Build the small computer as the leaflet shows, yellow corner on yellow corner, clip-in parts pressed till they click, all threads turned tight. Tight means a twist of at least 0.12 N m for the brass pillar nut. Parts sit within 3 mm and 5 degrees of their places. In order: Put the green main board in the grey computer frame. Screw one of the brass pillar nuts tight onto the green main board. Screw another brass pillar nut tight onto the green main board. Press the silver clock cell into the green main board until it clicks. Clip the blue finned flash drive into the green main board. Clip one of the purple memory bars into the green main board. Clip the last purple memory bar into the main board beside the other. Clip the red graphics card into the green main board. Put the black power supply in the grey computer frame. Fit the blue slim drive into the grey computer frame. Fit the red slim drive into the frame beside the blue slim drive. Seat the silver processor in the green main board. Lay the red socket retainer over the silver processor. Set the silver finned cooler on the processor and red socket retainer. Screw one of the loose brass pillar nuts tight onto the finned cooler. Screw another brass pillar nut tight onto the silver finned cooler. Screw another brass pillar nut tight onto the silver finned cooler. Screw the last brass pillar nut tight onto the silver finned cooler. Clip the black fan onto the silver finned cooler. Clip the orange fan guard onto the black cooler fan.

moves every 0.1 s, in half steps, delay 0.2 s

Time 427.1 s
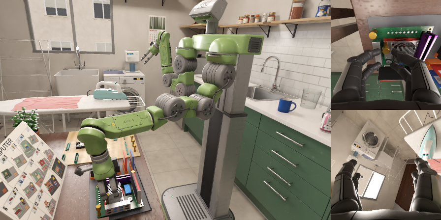C520 R469535662456562565445539426126t518426647i518574647m482574647r482426647e513568598 L453633395515598509452499588022t518519647i518481647m482481646r482519646e507561433

L500510504500470500500
L502508501
hold
hold
hold
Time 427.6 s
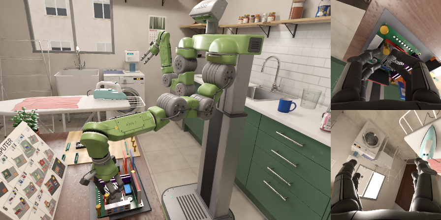C520 R470535662456562565445539426126t518426647i518574647m482574647r482426647e513568598 L452634397510598515419499558022t518519647i518481647m482481646r482519646e508562433

Lt500497500i500504500m500502500r500498500
L502498501499502502500t500495500i500506500m500505500r500496500
L502498501500504500500t500495500r500496500
L502500501500504500500t500495500i500506500m500505500r500496500
Lt500500499i500501499m500505500r500496500
L503500499502510501500t500500499r500496500
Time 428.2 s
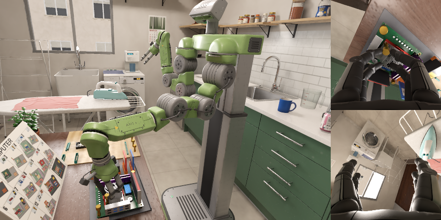C520 R470535662456562565445539426126t518426647i518574647m482574647r482426647e513568598 L452634397510598514420499560015t518515647i518484648m482485646r482515646e508562433

L507500494502548501500t500496499i500506498m500502499r500499499
L509498491500590500500t500492498i500511496m500505497r500495497
L510498489499612502500t500489497i500515495m500510496r500490496
L508500488499616502500t500488496i500516494m500510496r500490496
L504498486500614500500
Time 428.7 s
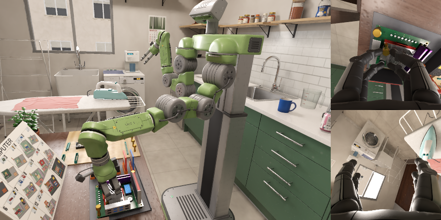C520 R469535662456562565445539426126t518426647i518574647m482574647r482426647e513568598 L453634395515598510453499588013t518515647i518485647m482491645r482511645e507563433

L502498486500616500500
L500500487500616500500
L495498487499616502500
L493498488499616502500
L492498489500616500500
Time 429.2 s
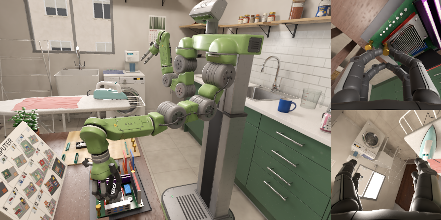C520 R469535662456562565445539426126t518426647i518574647m482574647r482426647e513568598 L453634391514599491560498580012t518514647i518486647m482494644r482507644e509574438

L490500493500616500500
L489500495499616502500
L487498499499616502500
L487498500500616500500
L488500503500616500500
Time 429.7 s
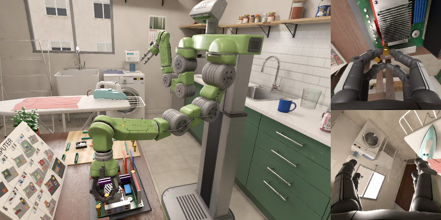C520 R469535662456562565445539426126t518426647i518574647m482574647r482426647e513568598 L449634389499599484599499489012t519514647i518486647m482494644r482507644e514583441

L489500508499616502500
L490498511499616502500
L492498512500616500500
L496498514500616500500
L500500513500616500500
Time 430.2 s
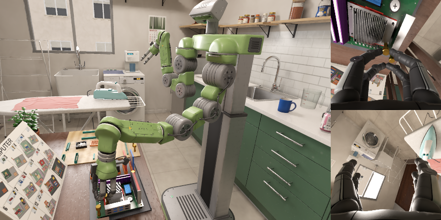C520 R470535662456562565445539426126t518426647i518574647m482574647r482426647e513568598 L446634391485599492542499409012t519514647i518486647m482494644r482507644e517587441

L504498515502616501500
L505498513502608501500
L505500509500570500500
L503498504500528500500
Le496530494
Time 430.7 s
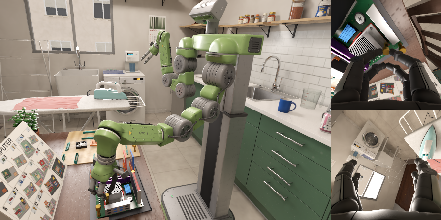C520 R469535662456562565445539426126t518426647i518574647m482574647r482426647e513568598 L446634395484598507457500410012t519514647i518485647m482494644r482507644e516586437

Lt499489495i501516494e495532497
Li501516494
Li502516494
Lt499487494i502520491m500508496r500492496
L504500502499502502500t499480490i502530484m500518490r500482490
L504500502499504502500t499475486i501537478m500524484r500476485
L502500501500504500500i502536478r500476485
L502500501500506500500t499474486i502537479m500524485r500475486
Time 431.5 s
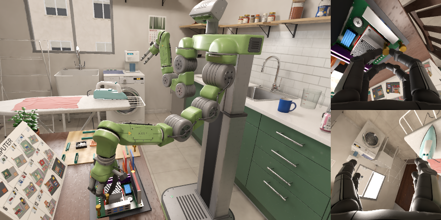C520 R469535662456562565445539426126t518426647i518574647m482574647r482426647e513568598 L446634395484598508452499413011t519513647i518486647m482495643r482506643e516586437

L503500504500516500500i502537478
L505500504500526500500i502537478
L505500504500534500500i502537479r500476485
L505500504500534500500i502537479
L505500504500534500500i502537479
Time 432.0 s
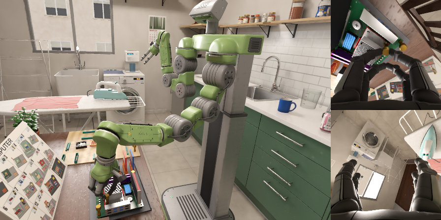C520 R470535662456562565445539426126t518426647i518574647m482574647r482426647e513568598 L446635396486598510440499420011t519513646i518486647m482495643r482505643e515586436

L505500504500534500500i502537479
L507500503500534500500i502537479
L507500503500534500500i502537479
L507500503500534500500i502537479
L507500503500536500500i502537479
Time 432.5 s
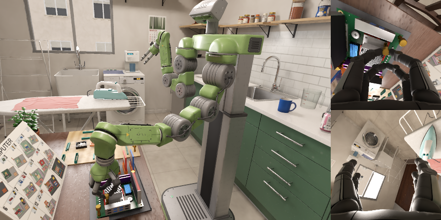C520 R470535662456562565445539426126t518426647i518574647m482574647r482426647e513568598 L447635396489599513421499439011t519513646i518486647m482495643r482505643e514585435

L507500503500536500500i502537479
L507500503502534501500i502537479
L505500503502534501500i502537478
L505500503500532500500i503537479
L505498504500520500500i503537479
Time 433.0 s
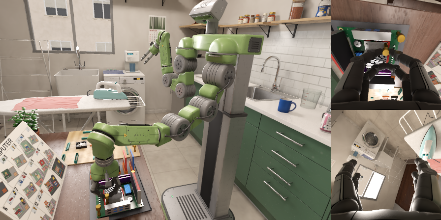C520 R469535661456562565445539426126t518426647i518574647m482574647r482426647e513568598 L448635397494598517405499469010t519513646i518486647m482495643r482505643e512583434

Li503536479
Li503536479
Li503536478
Li503536478
Li503536479
Li503536479
Li503536478
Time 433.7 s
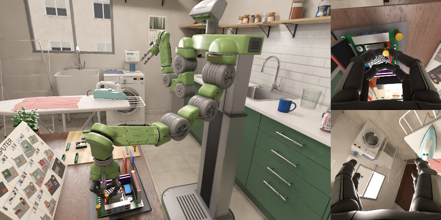C520 R470535661456562565445539426126t518426647i518574647m482574647r482426647e513568598 L449635397496598517402499480010t519513646i518486647m482495643r482505643e512583433

L502498501i504536478
Li504536478
Li504536479
Li504536478
L502498501i504536478
Li504536478
hold
Lm500523485r500477485
Lr500478485
Lm500522485
Lr500479485
Lm500521485r500480486
Lm500520485
Lt499486493i500522490m500509493r500491493
Lt500499499i500502499m500496500r500504500
Lt500501500i500499500m500493501r500507501
Lt500501500i500499500m500493502r500507502
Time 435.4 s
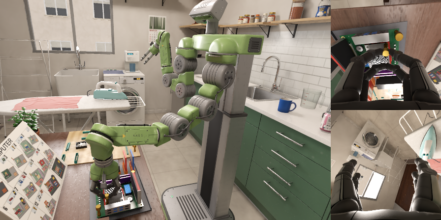C520 R470535662456562565445539426126t518426647i518574647m482574647r482426647e513568598 L449635397496598517402499480011t519513646i518486647m482495641r482506641e511583433

Lt500501500i500498500
Lt500502500i500498500
Lt499504500i500495499m500494502r500504502
Lt499504500i500497499m500493503r500506503
Lm500493503r500506503
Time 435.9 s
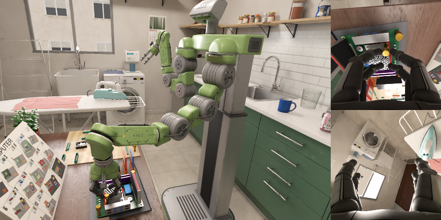C520 R469535662456562565445539426126t518426647i518574647m482574647r482426647e513568598 L449634397496598517402499480017t519516647i518483647m482488643r482513643e511583433

Lt500501500
hold
Lr500501501
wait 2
L502492501
L501486503499494502500m500500501r500499500
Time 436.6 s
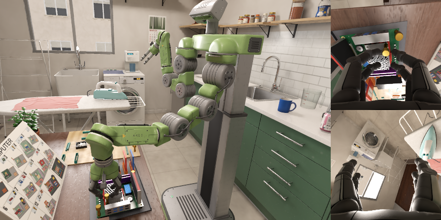C520 R470535662456562565445539426126t518426647i518574647m482574647r482426647e513568598 L449634397496598517402499480023t519520647i518480647m482480646r482520647e511583433

L498488504500466500500
L496494500500438500500
L493498497500422500500
L494500495500424500500
L497506496500452500500
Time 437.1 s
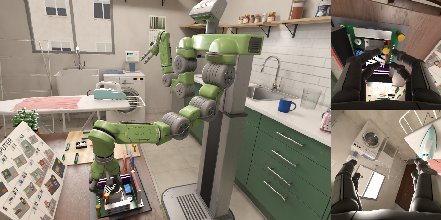C520 R470535662456562565445539426126t518426647i518574647m482574647r482426647e513568598 L447633397490598514416499446023t519520647i518480647m482480647r482519647e514583435

L500510500500482500500
L502508501
L502502501500500500500
L503500499
hold
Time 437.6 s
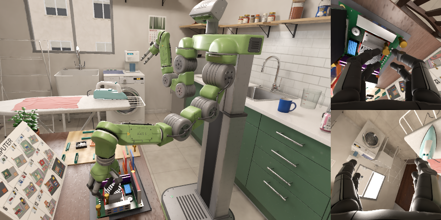C520 R469535662456562565445539426126t518426647i518574647m482574647r482426647e513568598 L446634396487599512429499429023t519520647i518480647m482480647r482519647e515585436

Lt500497500i500503500m500504500r500497500
Lt500495500i500505500m500506500r500495500
Lt500495500
Lt500495500i500505500m500506500r500495500
Lt500499500i500501500m500506500r500495500
Lt500498500m500502500r500498500
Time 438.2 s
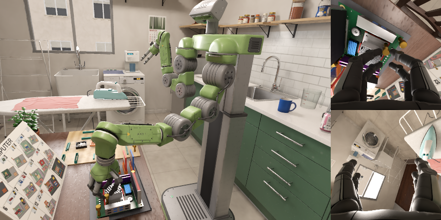C520 R469535662456562565445539426126t518426647i518574647m482574647r482426647e513568598 L447634396487598512429499429015t519515647i518484647m482486647r482514647e515585436

Lt500490496i500514494m500513494r500488495
Lt500480490i500527486m500524486r500477487
Lt500474486i500535480m500531480r500470481
Lm500526483
Li500534481r500474484
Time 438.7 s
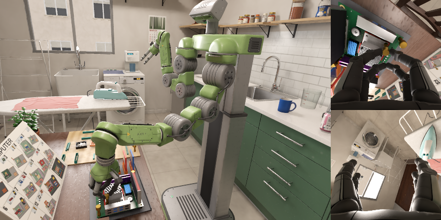C520 R469535661456562565445539426126t518426647i518574647m482574647r482426647e513568598 L447635396487598512429499429011t519513646i518486646m482496643r482506643e515585436

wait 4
L501496503
hold
hold
hold
L501498503500502500500
hold
L503498504500506500500
L503498504500518500500
L505498504500530500500
L506498505500536500500
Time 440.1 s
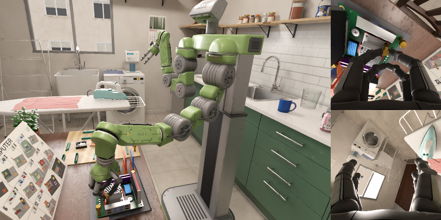C520 R470535661456562565445539426126t518426647i518574647m482574647r482426647e513568598 L447635396488598512428499431011t519513646i518486646m482496643r482506643e514585436

L507498503500538500500
L507498503500540500500
L507498503500540500500
L508498502500540500500
L508498502500540500500
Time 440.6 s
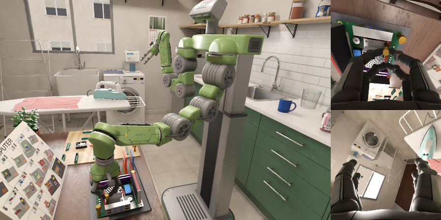C520 R469535662456562565445539426126t518426647i518574647m482574647r482426647e513568598 L448635397492598515410499456011t520513646i518486646m482496643r482506643e513584435

L508498502500540500500
L507498503500540500500
L506498505500538500500
L506498505500536500500t498476487i501532481
L505498504502524501500i502532482
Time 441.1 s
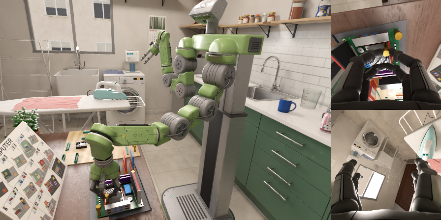C520 R469535661456562565445539426126t518426647i518574647m482574647r482426647e513568598 L449635397497598517401499490010t520513646i518487646m482496643r482506643e511582433

Li502532481
Li502532482
L502496510t498476487i502531482
Li502531482
Li502530482
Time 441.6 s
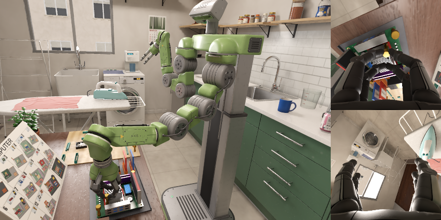C520 R469535661456562565445539426126t518426647i518574647m482574647r482426647e513568598 L450635396500598518400499507008t520512646i518489645m482496643r482506643e510582433

Li502531482
Li502531482
L503496504500500500500i502531482
Li502531482
Li503530483
Li503529483
Lt499479489i502526486m500522487r500478487
Lt500491496i501511495m500510495r500490495
Lt500501500i500500501m500499500r500501500
Lt500501500i500499500m500498500r500502500
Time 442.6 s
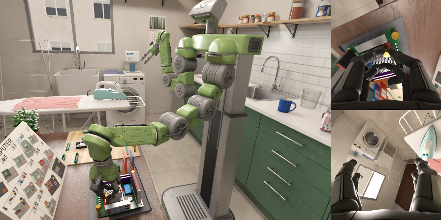C520 R469535661456562565445539426126t518426647i518574647m482574647r482426647e513568598 L450635396500598518400499507008t519513646i518489645m482496643r482506643e510581432

Lt500501500i500499500m500497500r500503500
Lt500501500i500498500m500497500r500503500
Lt499503499i500496499m500495500r500505500
Lt499504500i500495500m500491502r500507502
Lt499504500i500495500m500491502r500508502
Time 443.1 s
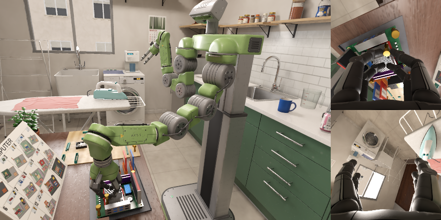C520 R470535662456562565445539426126t518426647i518574647m482574647r482426647e513568598 L450634396500598518400499508015t519516647i518486646m482492644r482510644e510581433

Lt500502500i500497501m500492502r500506502
Lt500499500
Lt500499500r500502501
Lm500499501
L502498501
hold
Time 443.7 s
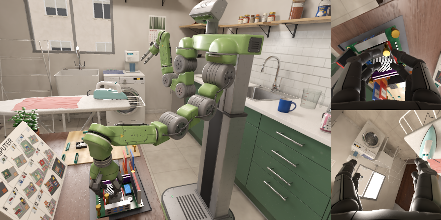C520 R470535662456562565445539426126t518426647i518574647m482574647r482426647e513568598 L450634397500598518400499507023t519519646i518481647m482481647r482519646e510581433

hold
hold
hold
L503500499
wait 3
L501490503499498502500
L499486506499490502500
L495488506500452500500
L490494502501410498500
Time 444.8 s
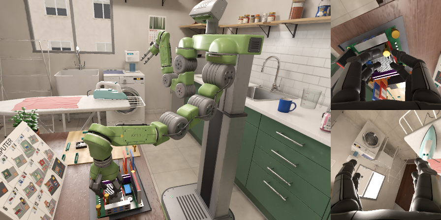C520 R469535662456562565445539426126t518426647i518574647m482574647r482426647e513568598 L450633397500598517400499506023t519519646i518481647m482481647r482519646e511581433

L489498495500386500500
L490500493500390500500
L495506496500430500500
L498510499500472500500
L502510501
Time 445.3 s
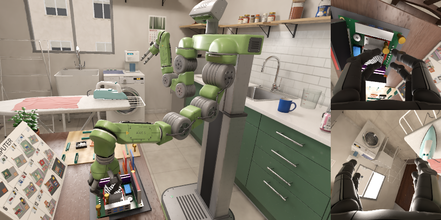C520 R470535662456562565445539426126t518426647i518574647m482574647r482426647e513568598 L447633396488598512426499433023t519519646i518481647m482481647r482519646e515583436

hold
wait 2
Lt500498500i500503500m500503500r500498500
Lt500496500i500505500m500505500r500495500
Lt500496500i500505500m500505500
Lt500496500i500505500m500506500r500495500
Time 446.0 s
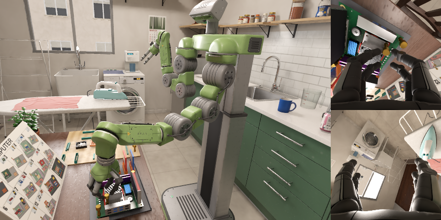C520 R470535662456562565445539426126t518426647i518574647m482574647r482426647e513568598 L447634396487599512429499429020t519518646i518482647m482482647r482518646e515584436

Lt500501500i500501500m500506500r500495500
Lt500499500i500501500m500502500r500498500
Lt500490496i500514494m500512494r500488495
Lt500481491i500527486m500523486r500477487
Lt500475487i500535479m500530480r500470481
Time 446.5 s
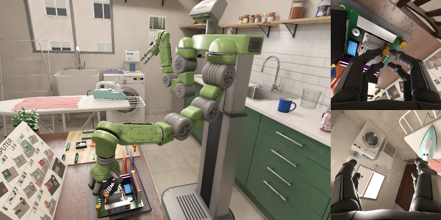C520 R470535662456562565445539426126t518426647i518574647m482574647r482426647e513568598 L447634396487599512429499429016t519517647i518484647m482489647r482512646e515584436

Li500534480m500525484r500475484
Lm500525485
hold
Lr500475485
hold
hold
L500496500
L499496502
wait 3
L501496503500502500500
L501496503500504500500
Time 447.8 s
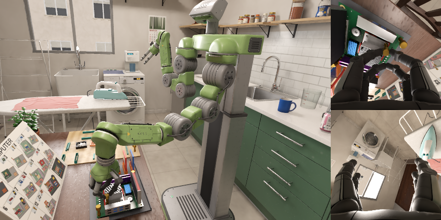C520 R470535661456562565445539426126t518426647i518574647m482574647r482426647e513568598 L447635396487599512429499429011t519513646i518486646m482496643r482505643e515584436

L501496503500506500500
L503496504499518502500
L503496504499530502500
L505496504500536500500
L505496504500538500500
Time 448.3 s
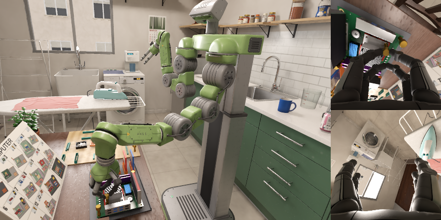C520 R470535661456562565445539426126t518426647i518574647m482574647r482426647e513568598 L447635396488598513421499439011t519513646i518486646m482496643r482505643e514584436

L505496504500540500500
L505496504500540500500
L505496504500540500500
L505496503500540500500
L507496503500540500500
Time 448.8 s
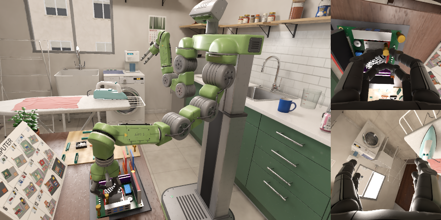C520 R470535661456562565445539426126t518426647i518574647m482574647r482426647e513568598 L448634397493598516406499465011t520513646i518486646m482496643r482505643e513583434

L505498503499540502500
L506498505499540502500
L506496505500538500500
L504496506500526500500i501533481
Li501533481
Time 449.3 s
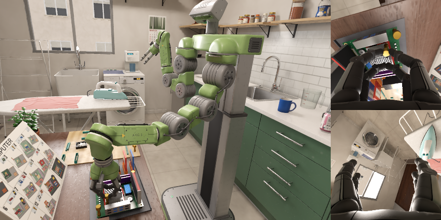C520 R470535661456562565445539426126t518426647i518574647m482574647r482426647e513568598 L450634397499599517400499502009t520513645i518487646m482496643r482505643e511581433

Li502532481
Lt498479489i502532481
Li502532482
Li502532482
Li502532482
Li502532482
L503496504i502531482
Li502531482
